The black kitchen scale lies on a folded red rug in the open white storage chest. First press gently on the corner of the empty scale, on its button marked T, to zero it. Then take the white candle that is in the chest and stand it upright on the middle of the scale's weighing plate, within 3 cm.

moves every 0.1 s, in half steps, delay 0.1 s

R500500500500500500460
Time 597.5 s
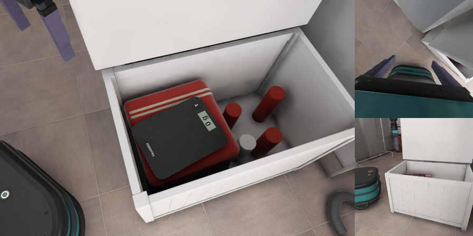C563 R436602347500600500581500442128e424519329

R503504494500500500460
R509512487500502500460
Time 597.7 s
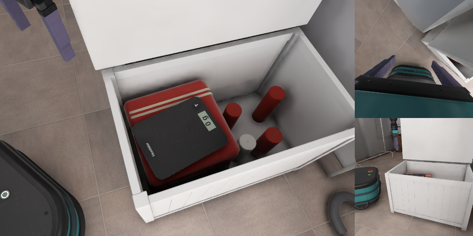C563 R436602347500600500581500442128e424519329

R519526472500504500500
R530540455500506500500
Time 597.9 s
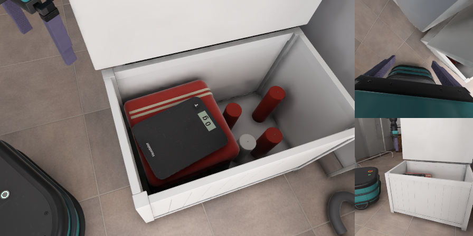C563 R437603345500600500581500441122e425520328

R544546440500508500460
R558544433500510500460
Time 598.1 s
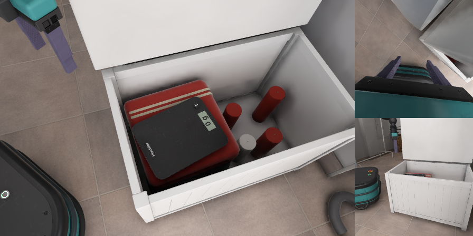C563 R441608340500600500579500439079e428524324

R570538434500512498460
R580528437498512498460
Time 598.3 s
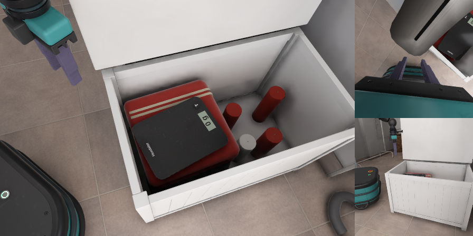C563 R446612334499600500577501437050e433528319

R589516448498512498469
R596506460498512500500
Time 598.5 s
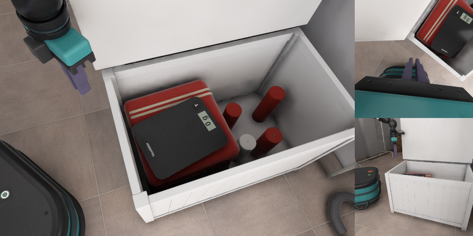C563 R457616326499600500574501432000e440531313

R601498475498512500500
R605492489498510498500
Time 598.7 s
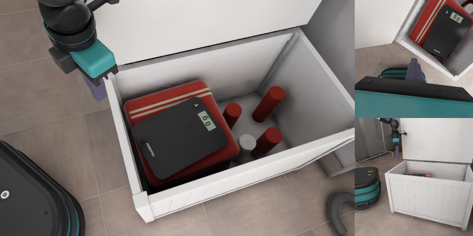C563 R464616323499600500571501430000e449532310

R606488504500510498500
R605486513500510498500
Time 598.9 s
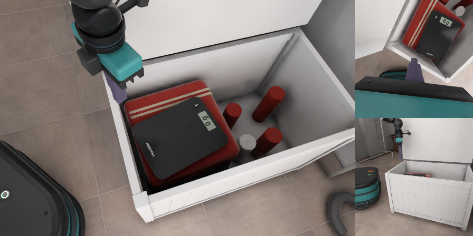C563 R476615322499600500568501427000e459532310

R602486523498510498500
R599488533498508498500
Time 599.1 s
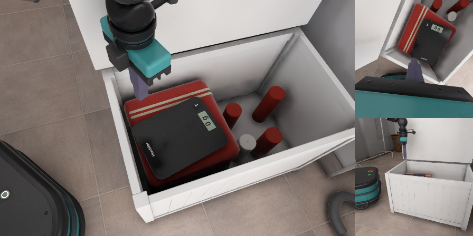C563 R490614324500600500565501424000e469531311

R599490541500508500500
R596492547500508500500
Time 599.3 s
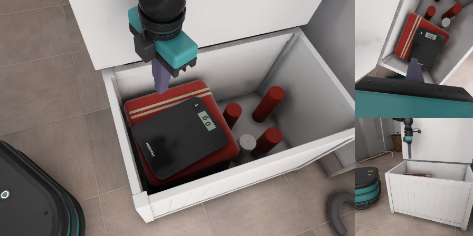C563 R501612328500600500562500422000e479531316

R588494548500506498500
R580496547500506498500
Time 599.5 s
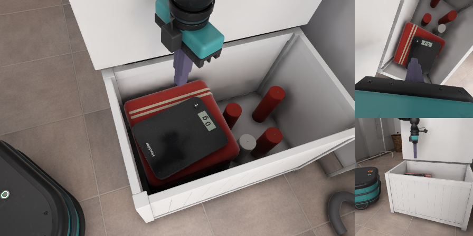C563 R511612333499600500560500420000e490531321

R561498538
R540498526
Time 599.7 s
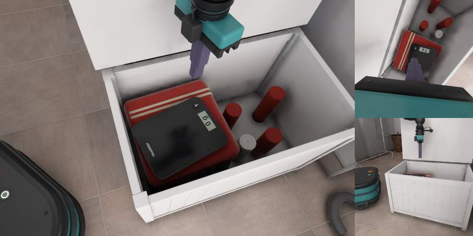C563 R519611338500600500558500419000e498531326

R521498514502502498500
hold
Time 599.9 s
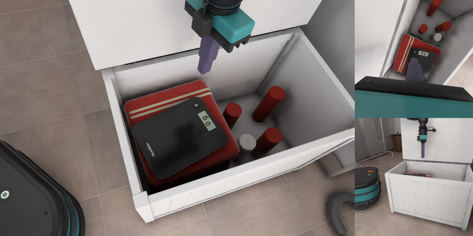C563 R522611340500600500558500419000e503531329

hold
R500500500500500500500
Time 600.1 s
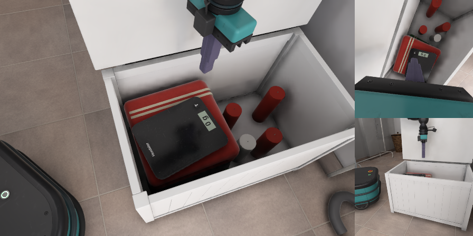C563 R523611341500600500558500418000e503531329

R500506500
R500516500e502516502
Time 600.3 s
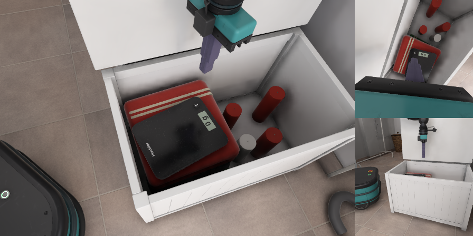C563 R523611341500600500558500418000e503531329

R500530500e500530500
R500542500e500542502
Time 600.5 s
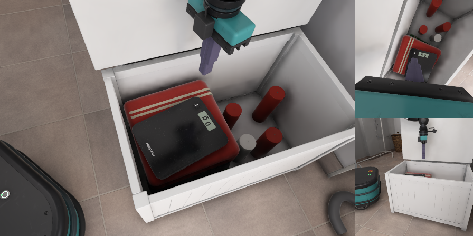C563 R523614341500600500558500418000e503533329

R500550500e500550502
R500556500e500556502
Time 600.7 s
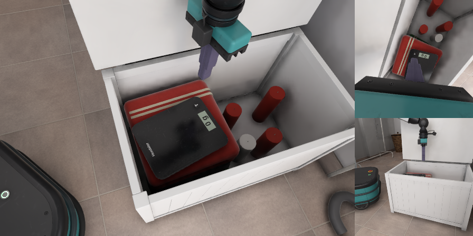C563 R523617341500600500558500418000e503537329

R500552500e502552502
R500548500e502546500
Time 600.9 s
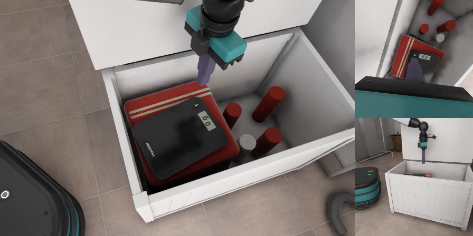C563 R523623341500600500558500418000e503543329

R500544500e500544500
R500542500e500542502
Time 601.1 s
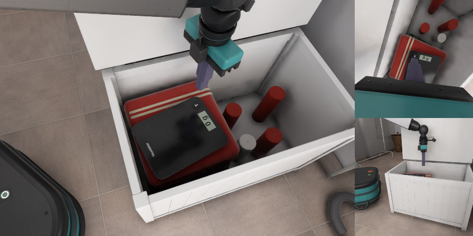C563 R523630341500600500558500418000e503549329

R500542500e500542502
R500542500e500542502
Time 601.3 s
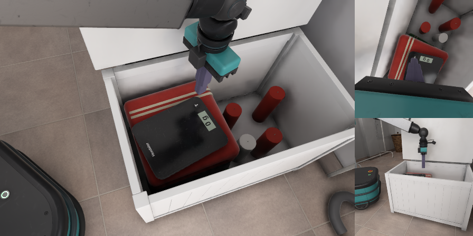C563 R523635341500600500558500418000e503553329

R500536500e500536502
R500522500e500522502
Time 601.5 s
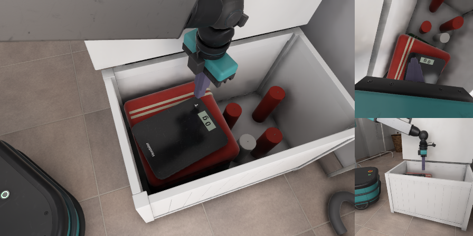C563 R523639341500600500558500418000e503558329

hold
hold
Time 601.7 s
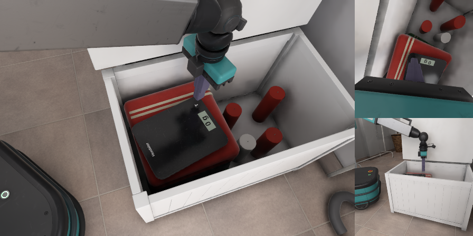C563 R523641341500600500558500418000e503561329

R500502500
hold
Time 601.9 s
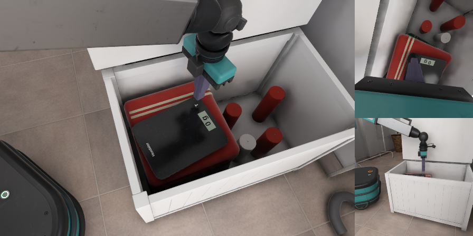C563 R523641341500600500558500418000e503561329

hold
R500506498
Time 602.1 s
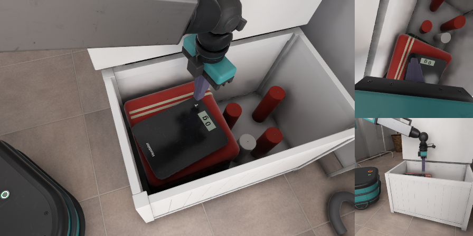C563 R523641341500600500558500418000e503561329

R498514496
R499522492
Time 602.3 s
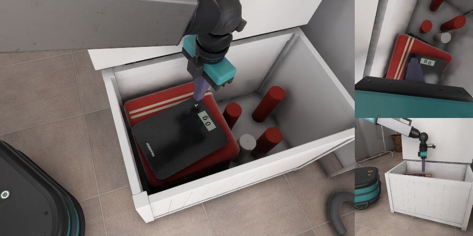C563 R523642341500600500558500418000e503561329

R499528492
R500524496
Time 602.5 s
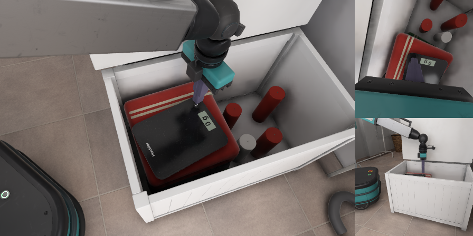C563 R523644340500600500558500418000e503563328

R500518498
hold
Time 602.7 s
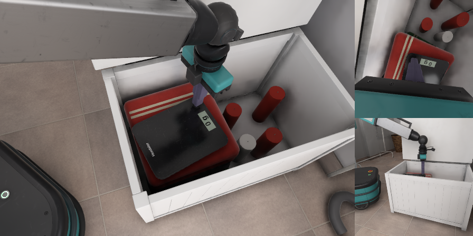C563 R523646339500600500558500418000e503566328

hold
R500500500
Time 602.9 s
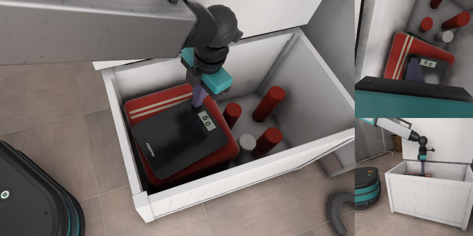C563 R523648339500600500558500418000e503567327

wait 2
R500506500
R500510500
R500510500
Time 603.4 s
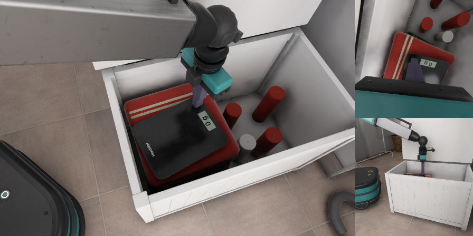C563 R523648339500600500558500418000e503567327

R500508500
R500508500
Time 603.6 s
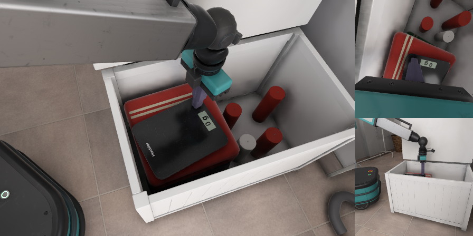C563 R523649339500600500558500418000e503568327

R500508502
R500510500
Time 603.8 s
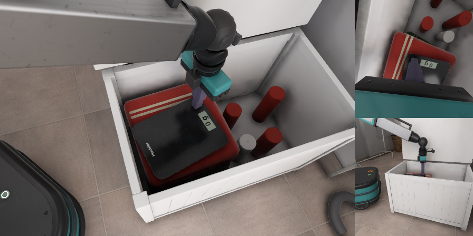C563 R523650339500600500558500418000e503569327

R502510500
R500500500
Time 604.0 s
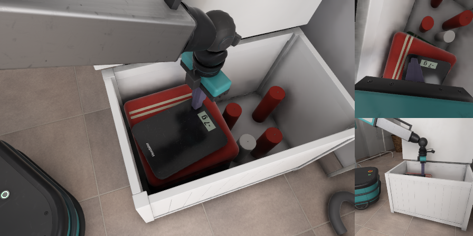C563 R523651339500600500558500418000e503570328

hold
hold
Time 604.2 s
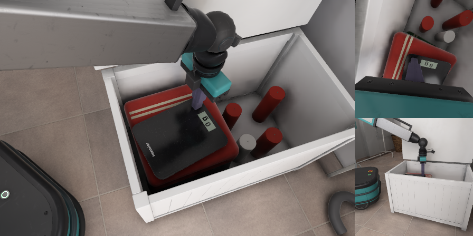C563 R523651339500600500558500418000e503570328

hold
hold
